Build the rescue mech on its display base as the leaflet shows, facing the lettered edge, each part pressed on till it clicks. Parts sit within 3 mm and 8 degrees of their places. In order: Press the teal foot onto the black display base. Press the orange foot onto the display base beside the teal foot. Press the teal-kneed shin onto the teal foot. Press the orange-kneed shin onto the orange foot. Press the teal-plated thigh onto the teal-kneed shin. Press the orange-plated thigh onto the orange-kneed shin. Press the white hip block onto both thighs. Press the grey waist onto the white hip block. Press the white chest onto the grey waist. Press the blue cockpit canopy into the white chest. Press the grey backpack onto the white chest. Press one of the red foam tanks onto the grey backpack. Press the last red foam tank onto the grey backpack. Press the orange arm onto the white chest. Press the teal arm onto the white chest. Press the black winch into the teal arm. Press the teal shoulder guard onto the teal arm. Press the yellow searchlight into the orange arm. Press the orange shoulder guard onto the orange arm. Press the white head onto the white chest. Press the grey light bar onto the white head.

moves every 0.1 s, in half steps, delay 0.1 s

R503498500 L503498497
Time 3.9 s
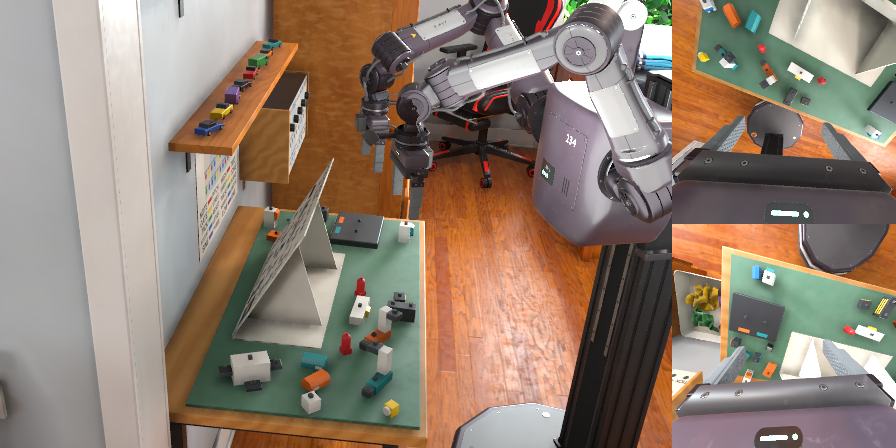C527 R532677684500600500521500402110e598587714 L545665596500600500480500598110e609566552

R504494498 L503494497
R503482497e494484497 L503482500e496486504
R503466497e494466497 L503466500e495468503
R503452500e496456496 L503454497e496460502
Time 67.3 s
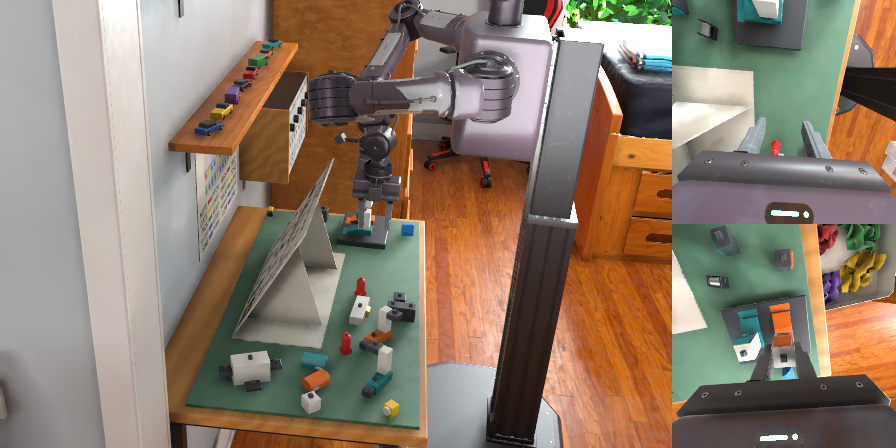C527 R533714714500600500524500597027e558606772 L534708656500600500599500485051e506610595

R504520498500492500500
R501510499
R501502499
hold
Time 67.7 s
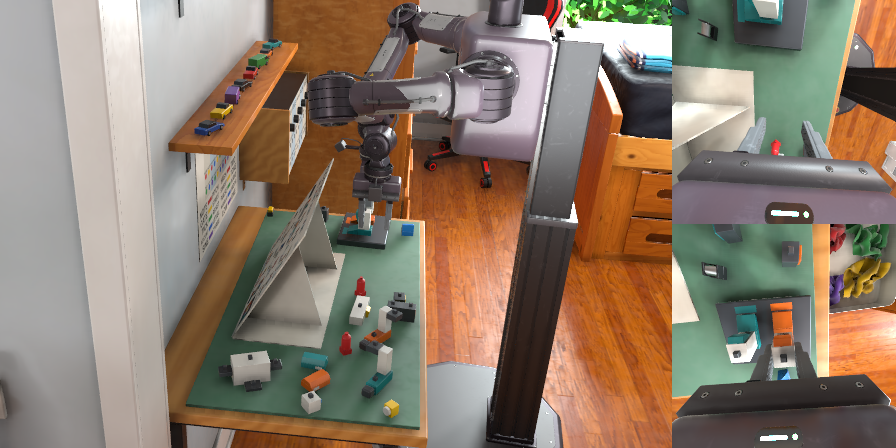C527 R534719714500600500515500599027e557608771 L534708656500600500599500485051e506610595

hold
R501504499
R501510499
R501514499
R500516497
R501518499
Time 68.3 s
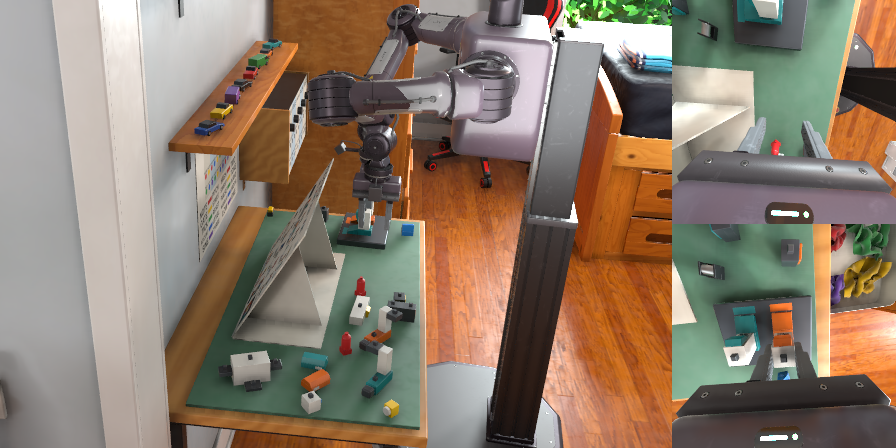C527 R534721714500600500515500599027e557609771 L534708656500600500599500485051e506610595

R501520499
R501518499
R501520499
R501522499500500500500
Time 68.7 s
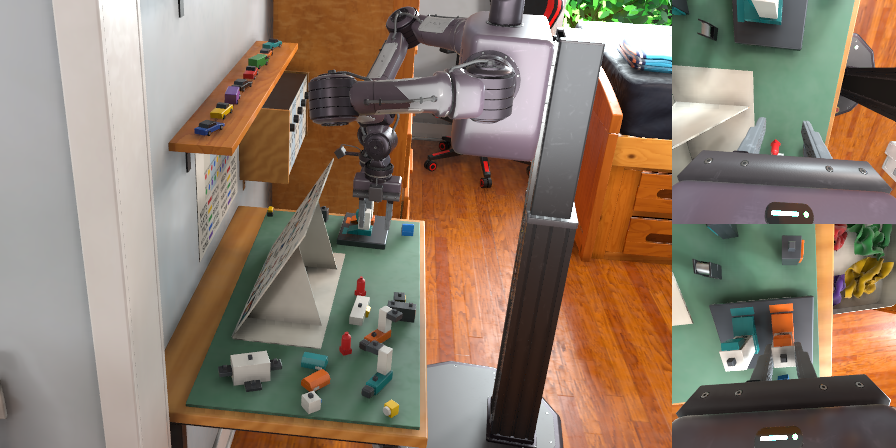C527 R534723714500600500515500599027e556611770 L535708656500600500599500485051e506610595

R501518499
R501506499
R501498499
R501496499
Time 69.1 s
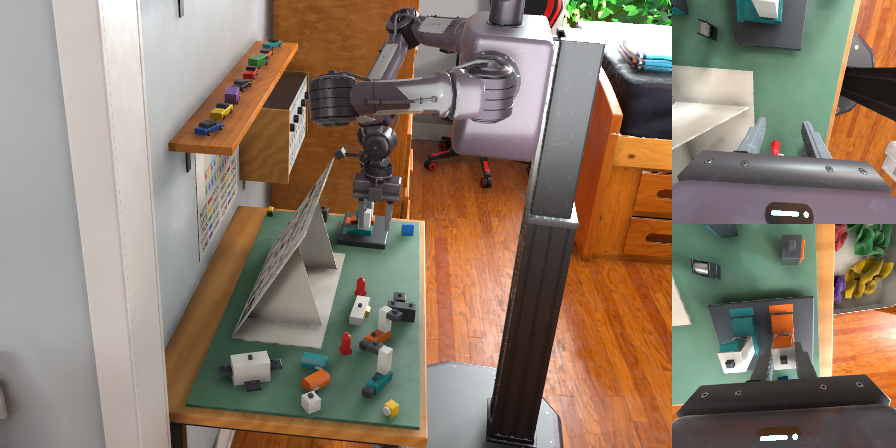C527 R534724714500600500515500599027e556611770 L534708656500600500599500485051e506610595

hold
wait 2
R501496499500500500513
R501494499
hold
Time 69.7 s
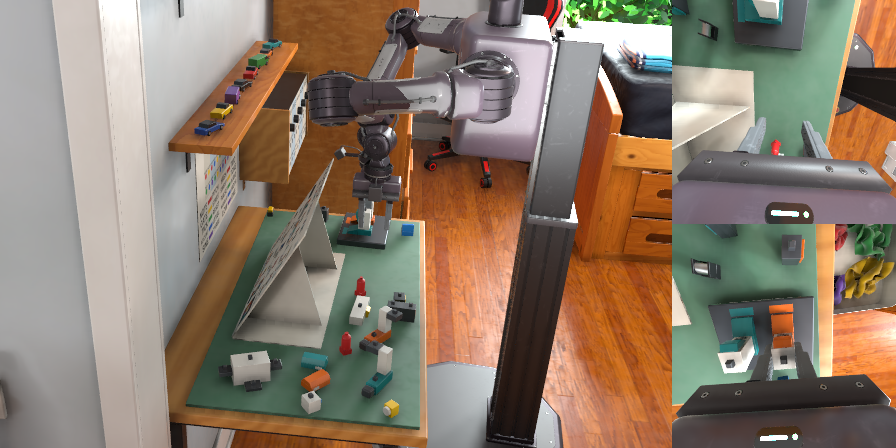C527 R534724714500600500515500599027e556611770 L534708656500600500599500485051e506610595

hold
hold
hold
hold
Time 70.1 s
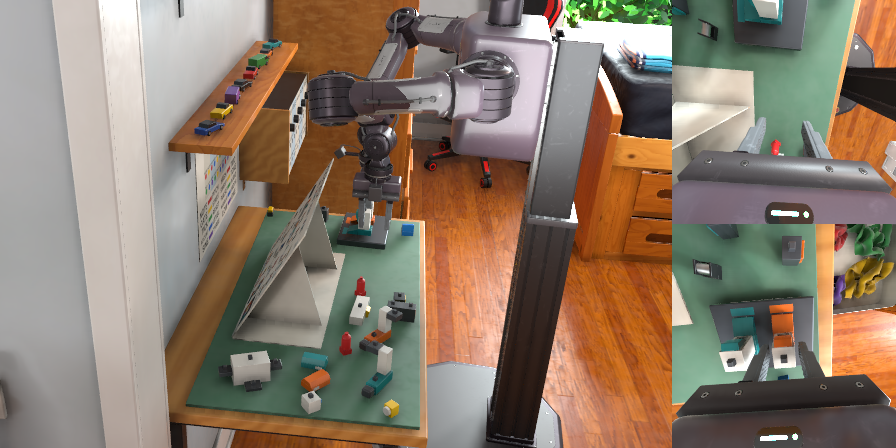C527 R534723714500600500515500599040e556611770 L534708656500600500599500485051e506610595

R501498499
R501486499
R501472499
R501458499
R496450496e502472504
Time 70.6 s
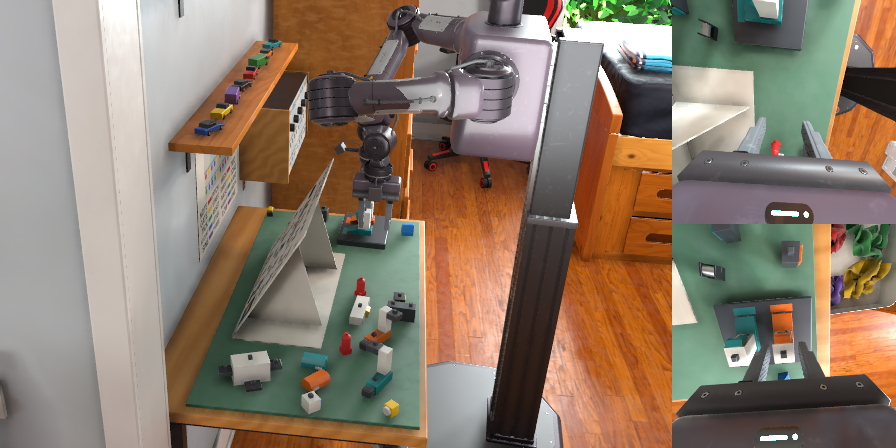C527 R534719714500600500515500599040e557609771 L534708656500600500599500485051e506610595

R471458493e487474491
R444476487e469482475
R411498482500498500500
R388518478500496500500
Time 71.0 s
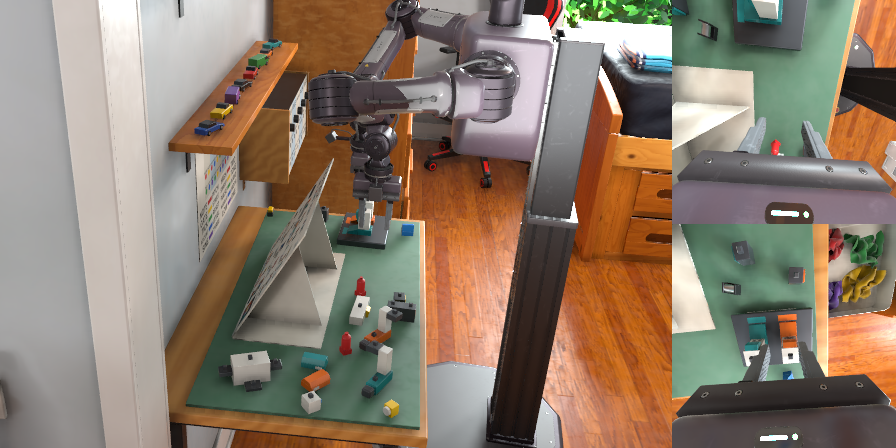C527 R525712712500600500515500599040e555604769 L534708656500600500599500485051e506610595

R385534472500494500500
R392544473500494500500
R409538475
R428526478500496503500
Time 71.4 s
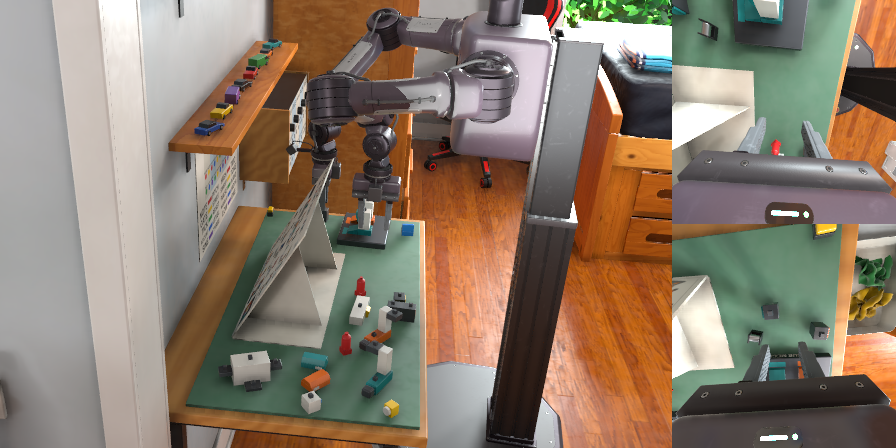C527 R500720707501600500511500599040e542609755 L534708656500600500599500485051e506610595

R451516486
R473510492
R490504496
R499500499
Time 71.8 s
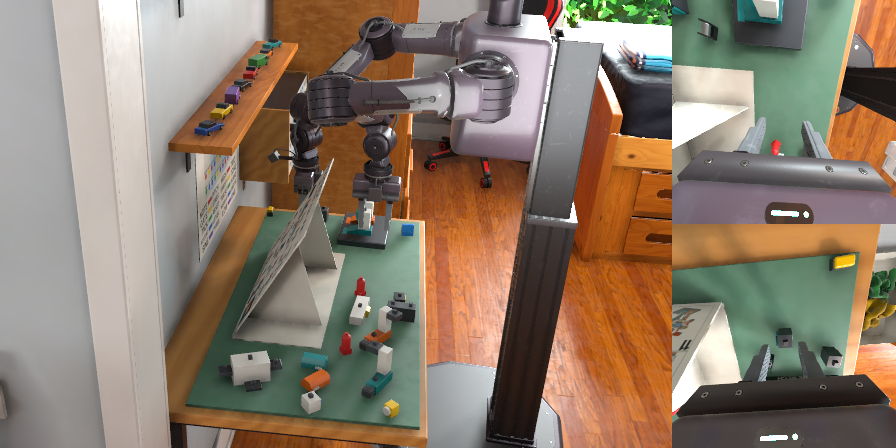C527 R490724704500600500509500600040e537613745 L534708656500600500599500485051e506610595

hold
hold
R501504501
R501512501
R503524500
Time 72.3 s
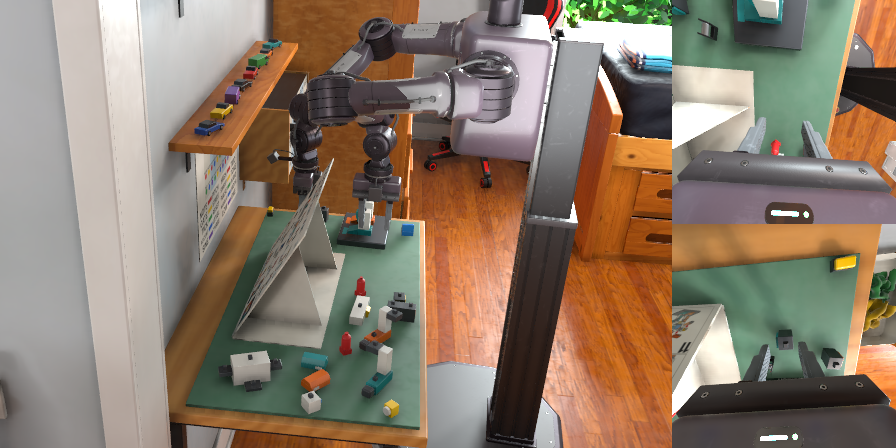C527 R490724704500600500510500600040e536613745 L534708656500600500599500485051e506610595

R501534499
R501534499
R503530500500502500494
R503522500
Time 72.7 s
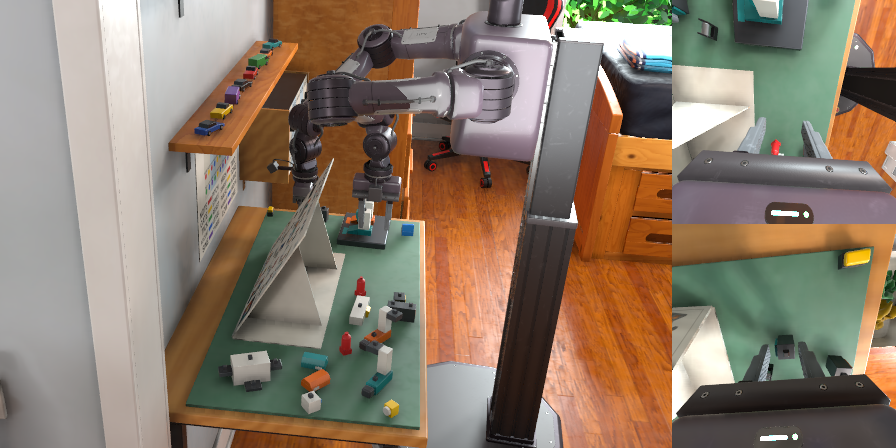C527 R490732704500600500510500600040e536617743 L534708656500600500599500485051e506610595

R503512500
hold
R501500501500500500494
hold
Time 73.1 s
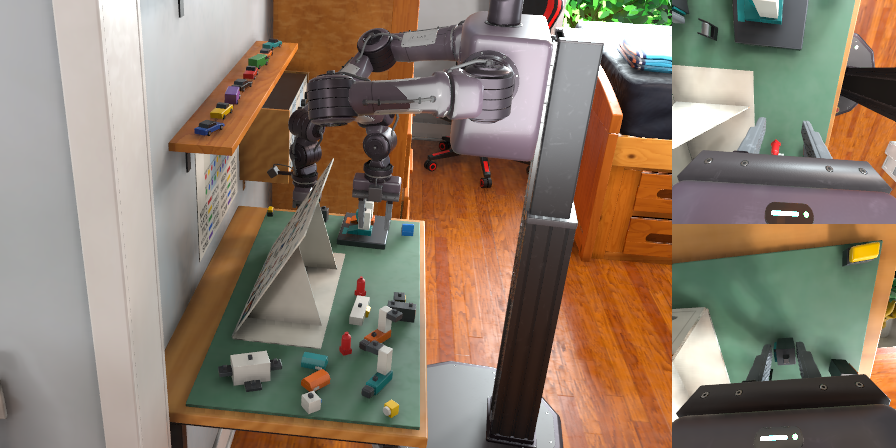C527 R490735704500600500510500599034e536620742 L534708656500600500599500485051e506610595

R501498499500500500494
hold
hold
hold
R503498500501500501494
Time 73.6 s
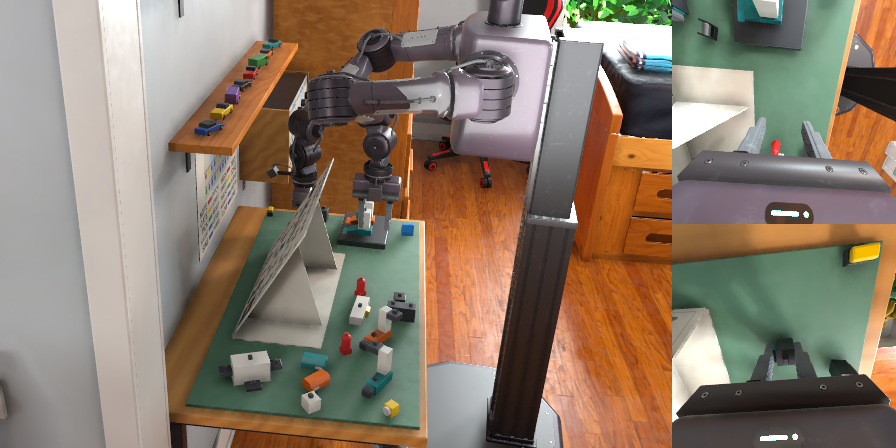C527 R490735704500600500510500599027e536620742 L534708656500600500599500485051e506610595

hold
hold
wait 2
R503486500
R503470500500502500500e496478502
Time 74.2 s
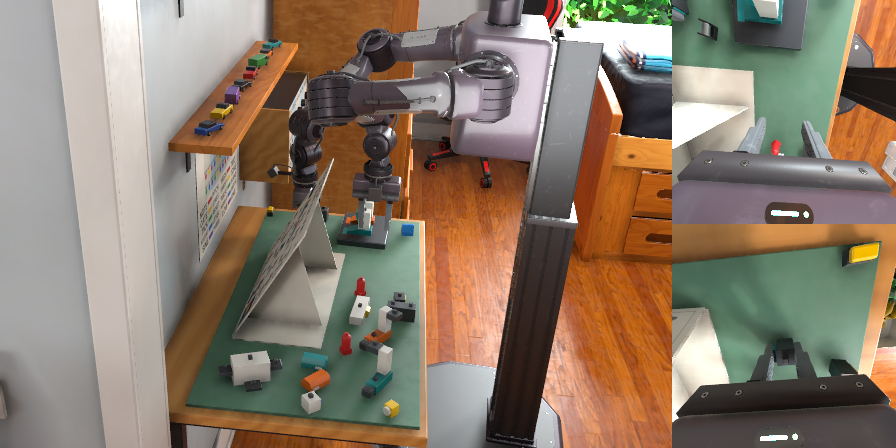C527 R490735704500600500510500599027e536620742 L534708656500600500599500485051e506610595

R510456501500512500500e502472515
R524448503499526499500
R546448506499546499500
R563454505500562500500
